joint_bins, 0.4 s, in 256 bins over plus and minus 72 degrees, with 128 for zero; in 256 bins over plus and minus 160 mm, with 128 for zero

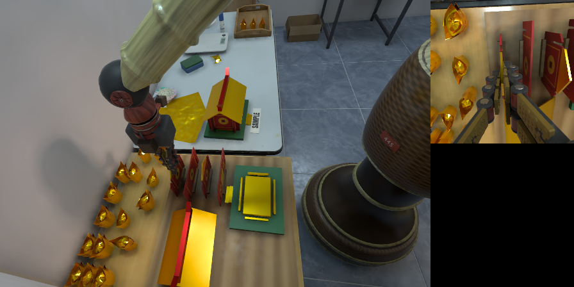R joints 7 57 15 54 1 54 -77, 805 -92 107, 0 1 -100, -94 34 0, 2. Torso joints 264. Base. Camera 691 246 605, -3 -59 -80, -96 23 -13

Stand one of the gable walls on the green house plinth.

128 120 127 132 128 133 137 0 128 128 128 128
